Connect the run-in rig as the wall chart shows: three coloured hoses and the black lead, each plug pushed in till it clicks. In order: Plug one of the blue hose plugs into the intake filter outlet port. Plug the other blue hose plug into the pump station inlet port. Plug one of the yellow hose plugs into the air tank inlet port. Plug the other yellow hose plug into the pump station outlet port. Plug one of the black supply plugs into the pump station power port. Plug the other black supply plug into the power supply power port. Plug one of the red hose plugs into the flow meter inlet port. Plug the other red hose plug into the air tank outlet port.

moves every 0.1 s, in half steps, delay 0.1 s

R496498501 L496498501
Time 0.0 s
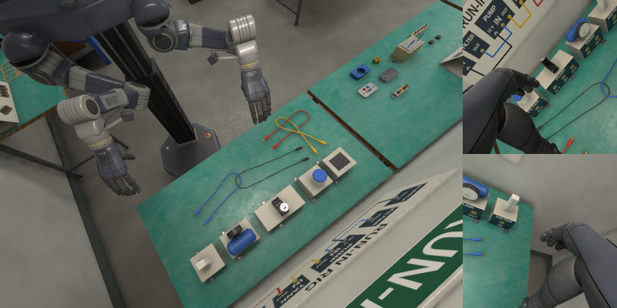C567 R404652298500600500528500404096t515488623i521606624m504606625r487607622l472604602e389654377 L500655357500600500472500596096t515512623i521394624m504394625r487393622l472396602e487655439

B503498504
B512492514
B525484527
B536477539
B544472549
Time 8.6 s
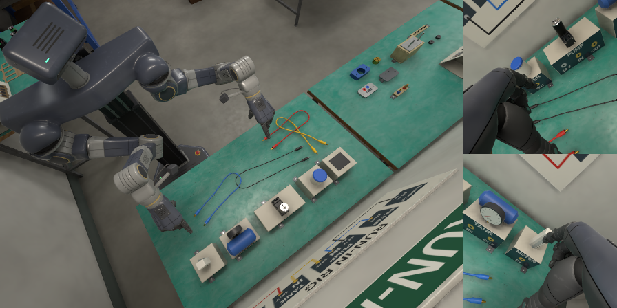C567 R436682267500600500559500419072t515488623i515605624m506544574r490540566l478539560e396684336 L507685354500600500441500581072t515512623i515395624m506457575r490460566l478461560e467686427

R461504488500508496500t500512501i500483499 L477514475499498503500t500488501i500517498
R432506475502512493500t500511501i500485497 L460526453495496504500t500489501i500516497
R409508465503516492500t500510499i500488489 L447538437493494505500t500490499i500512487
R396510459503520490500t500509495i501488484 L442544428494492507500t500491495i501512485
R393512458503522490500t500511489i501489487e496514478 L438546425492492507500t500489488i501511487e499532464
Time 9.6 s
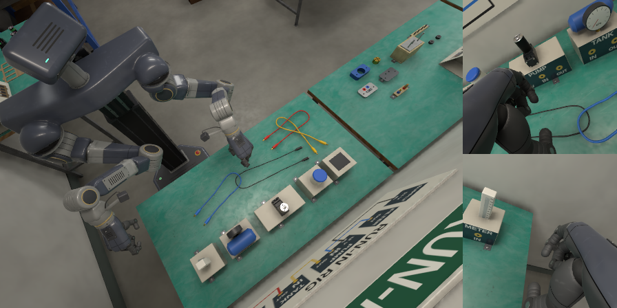C567 R396687250515599502533497406025t517517607i517570608m506544574r490540566l478539560e394689325 L483704323490599490433501575024t516483607i517430608m506457575r490460566l478461560e466700411

R396512453502520488500t500508497i502488495m500500498r500501498l501500498e499488432 L437548426494492507500t500492498i502512496m500500497r500500498l501499498e488530449
R396512455502520488500t501500500i500499500m501500500r500501500l501500500 L437548426492492507500t500499500i500501500m500499500r500500501l501500500e486530448
R395510457503522490500t501502500m500500501 L438546424492492507500t500497500m500500501r500500501e483528446
R392510461503522490500t500501500i499501501m500500501r500500501 L438546424491492506500t501499501i499494502l500500501e482524445
R387512465503522490500t500501501i499503501m500500501 L438546425491494506500e481522445
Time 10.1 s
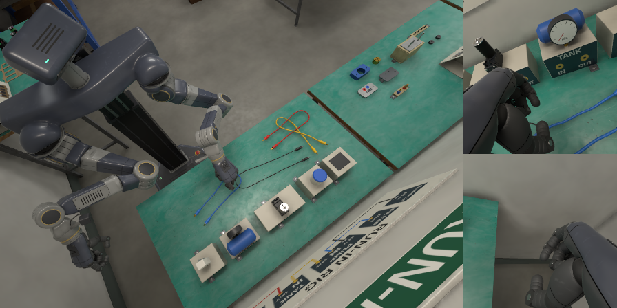C567 R371690238524597500515497401013t517525605i518563606m506543573r490541566l479539559e393686305 L468716304484597483429500570013t517475606i518437606m506456573r490460565l479461559e463708397

R385512470503522490500 L438548425492494507500e481520445
R385510474503522490500e465460411 L438548425492492507500e480516443
R387510476501520491500i500501500e460454415 L443550432494492507500e478514450
R395510479501518491500e448470424 L449552441493494505500e477512458
R421508484502514493500 L459554451493494505500e478512470
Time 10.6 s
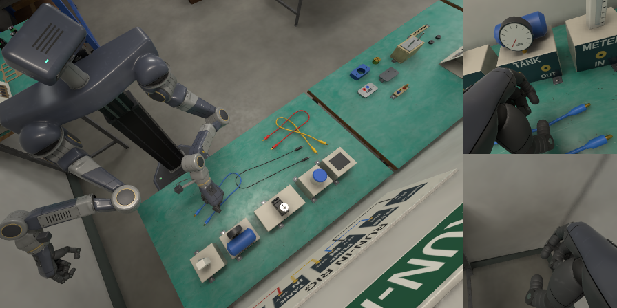C567 R338693228534594497493499400015t517526607i517568608m506543575r490541566l479539560e383677280 L450731281479595475424500564014t517473607i517432608m506457574r490460566l479461560e458713382

R449504490500510496500 L468552463495496504500
R476500499 L480540476496498501500
L489526487496498501500
L497512497
L500502500
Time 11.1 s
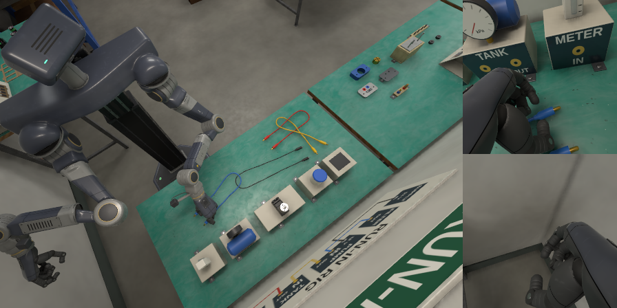C567 R325695225538593495485500401015t517526607i517568608m506543575r490541566l479539560e375675271 L442743271477593471421500562014t517473607i517432608m506457574r490460566l479461560e453716377

hold
hold
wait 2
L500498504
R499498503
L499498503
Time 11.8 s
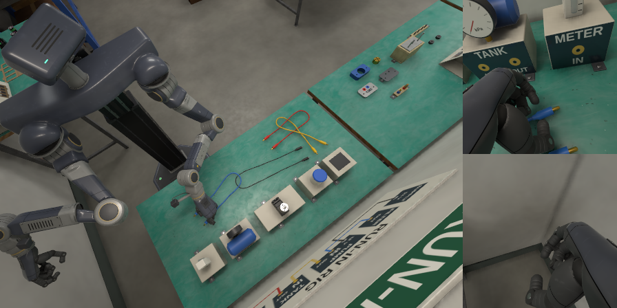C567 R325695225537593494485500401015t517526607i517568608m506543575r490541566l479539560e375675271 L442744271477593471421500562014t517473607i517432608m506457574r490460566l479461560e452716377

hold
hold
L509512496
L517526489
L514526492
L506518498
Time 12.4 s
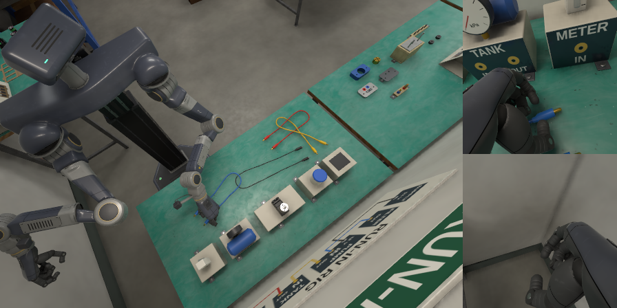C567 R325695225537593494485500401015t517526607i517568608m506543575r490541566l479539560e375675271 L444747269477593471421500562014t517473607i517432608m506457574r490460566l479461560e452716377

L501510502
hold
hold
hold
L499502503
L497506503500498500500
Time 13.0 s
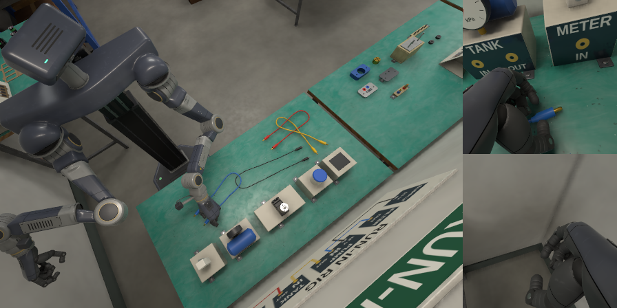C567 R325695225537593494485500401015t517526607i517568608m506543575r490541566l479539560e375675271 L445749269477593471421500562014t517473607i517432608m506457574r490460566l479461560e452716377

L497510503
L499510503
L501510502e504498500
L501510502
L501510502
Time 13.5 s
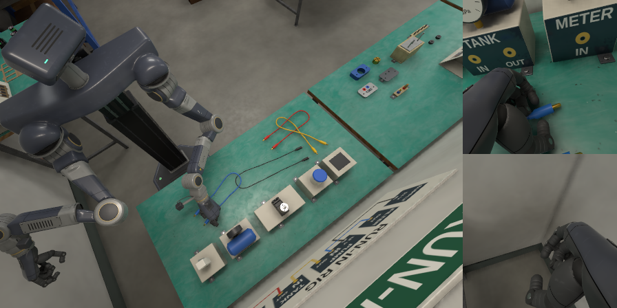C567 R325695225537593494485500401015t517526607i517568608m506543575r490541566l479539560e375675271 L444752269477593471421500561014t517473607i517432608m506457574r490460566l479461560e451717378

L499510503
L499512503
L500498500
Lt499501501
hold
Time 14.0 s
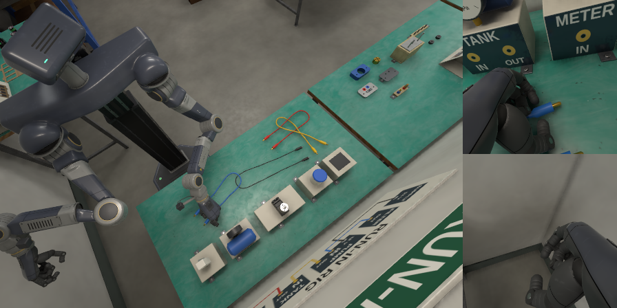C567 R325695225537593494485500401015t517526607i517568608m506543575r490541566l479539560e375675271 L445753269477593471421500561014t518473606i517432607m506457574r490460566l479461560e451717378

hold
hold
hold
L499494503
L499490503498502501500t500496500i500504500
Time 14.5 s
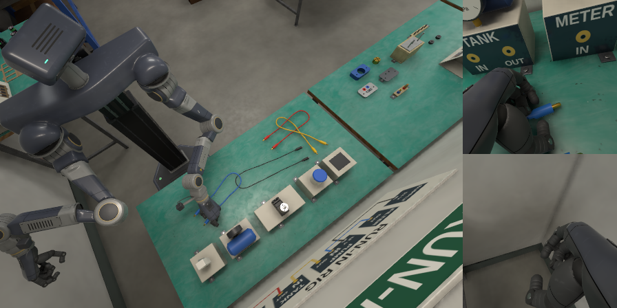C567 R325695225537593494485500401015t517526607i517568608m506543575r490541566l479539560e375675271 L445753269477593471421500561014t517474606i517432608m506457574r490460566l479461560e451717378

L499494503t500495500i500505500
L499502503
Li500505500
Li500505500
L501500502t500499500
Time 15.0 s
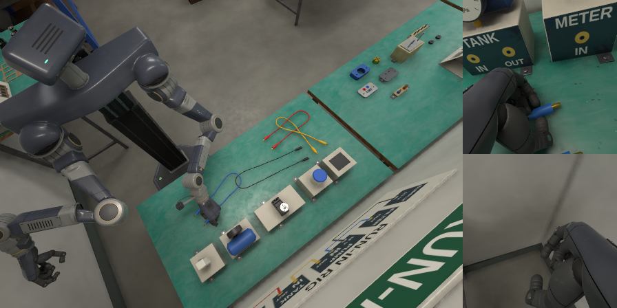C567 R325694225537593494485500401015t517526607i517568608m506543575r490541566l479539560e375675271 L444752269477593470421500562006t517469607i518438608m506457574r490460566l479461560e451717378

Lt501498500i501505500
L499500503t501497500i501505500
L499500503t500496500i500501500
Lt500499499i500502499r500500499
Lt500496497i500504497m500500498r500500498l500500498
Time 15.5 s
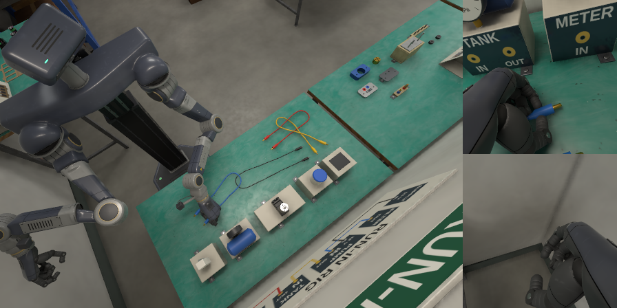C567 R325694225537593494485500401015t517526607i517568608m506543575r490541566l479539560e375675271 L445753269477593470421500562003t518467607i519442609m506457574r490460566l479461560e451717378

Lt501494496i502508495m500500497r500500497
Lt501493496m500500497r500500497l501500497
Lt501493497i502508497m500500497r500500497
L499490503i501508497m500500497r500500497l501499497
L501478502m500500497r500500497
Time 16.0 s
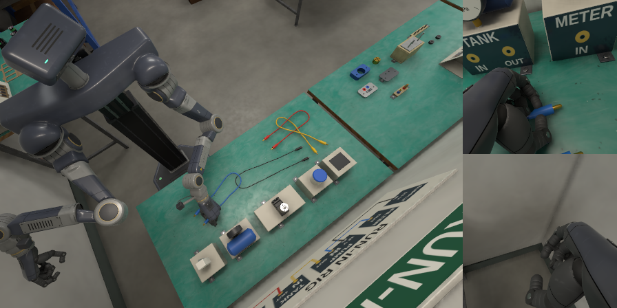C567 R325695225537593494485500401015t517526607i517568608m506543575r490541566l479539560e375675271 L444753269477593470421500562001t518466606i520443608m506457571r490460562l479461557e451717378

L511466506500496500500m500500497r500500497l500500498
L524458516500492500500t501492496m500500497r500500497l500500498
L547458531500486500500e512496519
L567464545500482500500i501508495m500500497r499499497l500499498e510498531
L581468552500478500500e503500535
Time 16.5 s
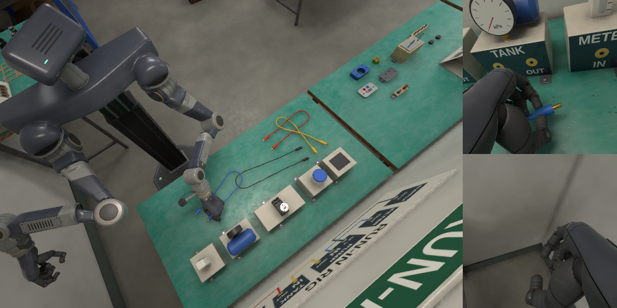C567 R325695225537593495485500401015t517526607i517568608m506543575r490541566l479539560e375675271 L452743274479593468417500555001t518466606i519443608m506457566r491460559l479460553e452716380

L586472554500476500500e499502535
L587478556500474500500m500499498r500499499l500499499e500500532
L587484556502472499500e498500529
L587488556502470499500e497502525
L587494558500468500500m500499499r500498499l500500499e496502523
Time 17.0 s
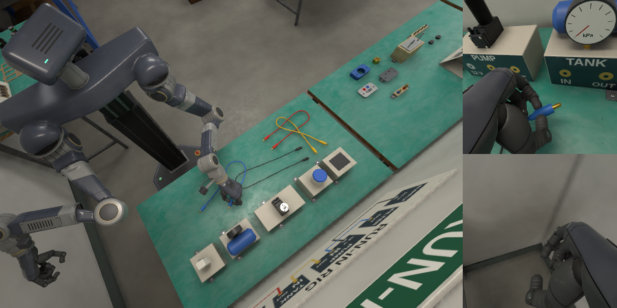C567 R325694225537593494485500401015t517526607i517568608m506543575r490541566l479539560e375675271 L476737288487593465406500534002t518466606i519443608m506456563r490458556l478458552e452717390

L587498558499468498500e497500520
L587500558502468499500e500498515
L587500558502468499500e504496511
L587498556500468500500e510492509
L587498556500468500500e514490508
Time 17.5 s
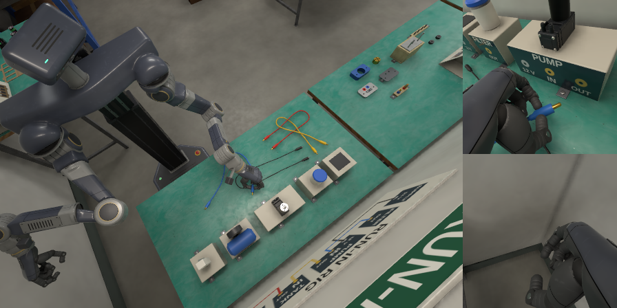C567 R325694225537593494485500401015t517526607i517568608m506543575r490541566l479539560e375675271 L501737304498593463400500504002t518466606i519443608m506455562r490457556l478458551e451717395

L587498556502468499500e519488503
L587498558501468497500e522488502
L587498556499468498500e524484501
L587498556500466500500e527480498
L586498554500468500500e529478493
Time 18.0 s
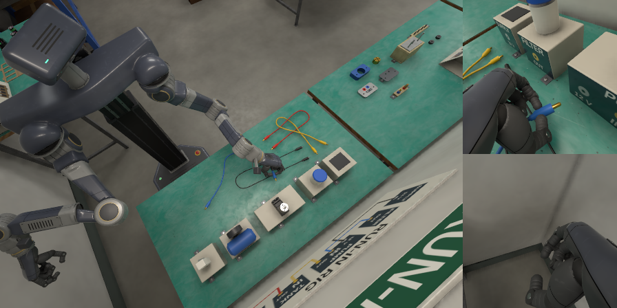C567 R326694225537593494485500401015t517526607i517568608m506543575r490541566l479539560e375675271 L523737318509593464403500476002t518466606i519443608m506455562r490457556l478458551e456714397

L580502550502470499500e529480491
L574508546502470499500e527480487
L561518536499470498500e524482484
L549524526499474498500
L532522515502482499500
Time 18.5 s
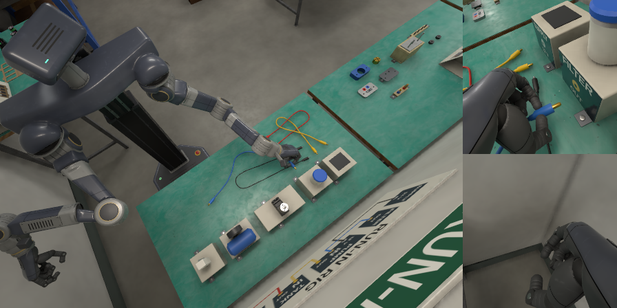C567 R326694225537593494485500401015t517526607i517568608m506543575r490541566l479539560e375675271 L545739331519593468414500449002t518466606i519443608m506455562r490457556l478458551e463708394

L519512510502488499500
L509506505
L501500504499498498500
hold
Lt500493497
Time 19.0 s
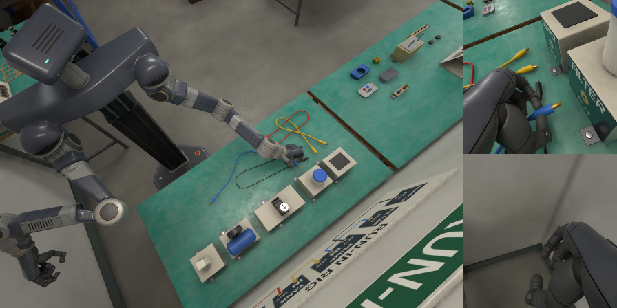C567 R326694225537593494485500401015t517526607i517568608m506543575r490541566l479539560e375675271 L550743334522593471420500441002t518466606i519443608m506455562r490457556l478458551e465707392

hold
hold
L497500499
L496500500
hold
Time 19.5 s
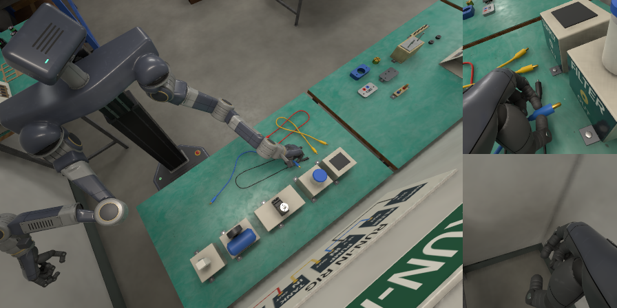C567 R326694225537593494485500401015t517526607i517568608m506543575r490541566l479539560e375675271 L550743333522593471420501441002t518466606i519443608m506455562r490457556l478458551e465707392

hold
hold
L509498490507508506500
L519498477511514511500
L519496473507512508500
L513496478
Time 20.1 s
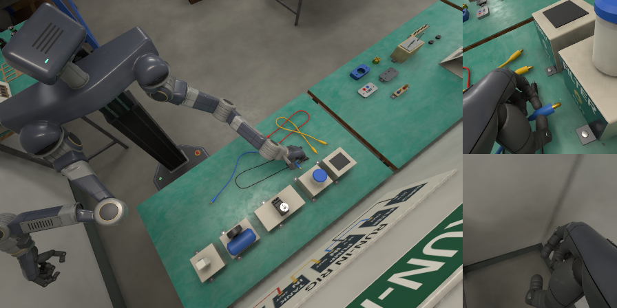C567 R325694225537593494485500401015t517526607i517568608m506543575r490541566l479539560e375675271 L551743332518594473417500444002t518466606i519443608m506455562r490457556l478458551e468704389

L509496486
L505496491
L503496492
L504498494
L504498494
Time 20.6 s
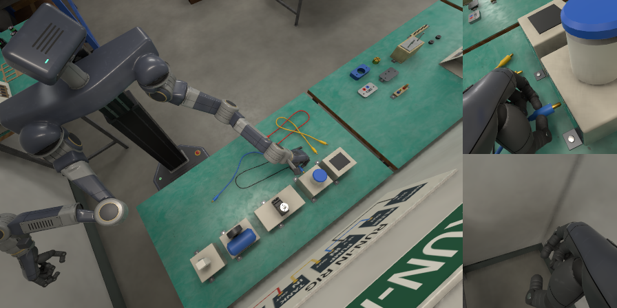C567 R326694225537593494485500401015t517526607i517568608m506543575r490541566l479539560e375675271 L555743327515595474415499447002t518466606i519443608m506455562r490457556l478458551e471701385

L502498493
hold
hold
hold
hold
L500498496t501486493i503514491m500500502r500501501l501500501
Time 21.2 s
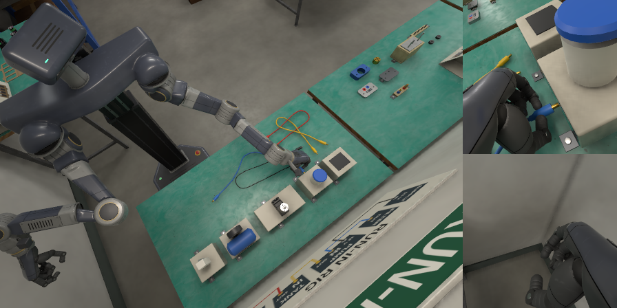C567 R326694225537593494485500401015t517526607i517568608m506543575r490541566l479539560e375675271 L555743326515595474416499446002t518466606i519443608m506455562r490457556l478458551e472700384

L502498493499498498500t503478486i505521484
L503496490499496498500t504475483i506523481m500500501
L504496488500496500500t504474482i506525480
L507494484500494500500m500500499r499499499l500500499
L507494480499492498500
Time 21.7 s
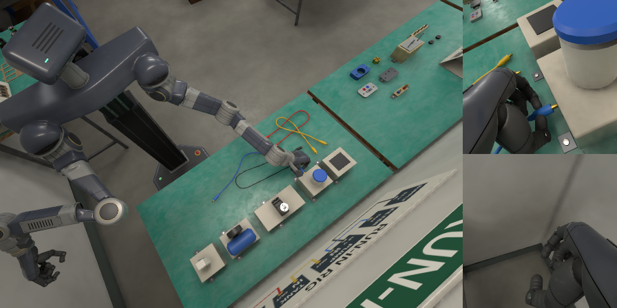C567 R325694225537593494485500401015t517526607i517568608m506543575r490541566l479539560e375675271 L556744326516595475417499444002t517466606i518443608m506455564r490458557l479458552e472699382

L510494481499492498500t504474483
L511494479499494498500
L512492476499494498500
L511494474499496498500
L510494477499498498500
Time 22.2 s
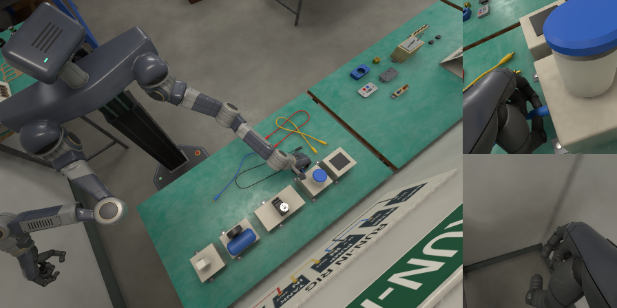C567 R325694225537593494485500401015t517526607i517568608m506543575r490541566l479539560e375675271 L557743324518596476421499438000t512464605i518443608m506455563r489457556l478458551e473696377

hold
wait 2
L506492478
L505492474
L506492472
L509488473
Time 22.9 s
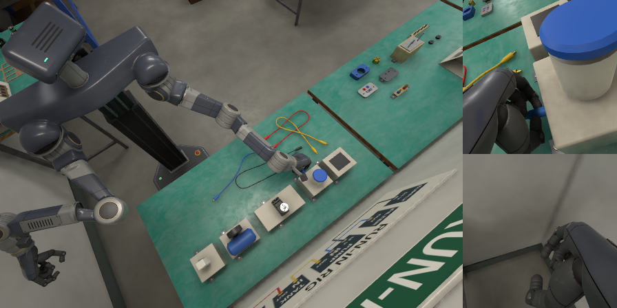C567 R325694225537593494485500401015t517526607i517568608m506543575r490541566l479539560e375675271 L557743323518596478424500435000t510463605i518443608m506455563r489457556l478458551e474696375

L509488475
L512488476
L515490477
L515492477
L513494478
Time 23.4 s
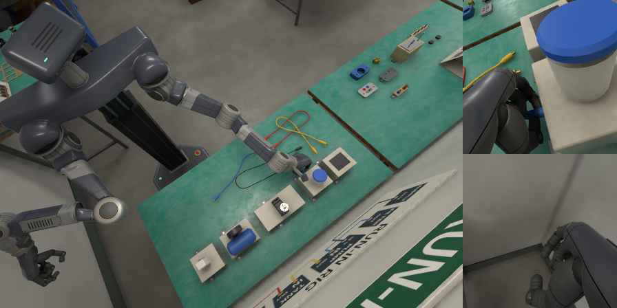C567 R325694225537593494485500401015t517526607i517568608m506543575r490541566l479539560e375675271 L558743323518596478424499435000t508463604i518443608m506455563r489457556l478458551e474695374

L510498477
L509498475
L507498474
hold
L508494476
hold
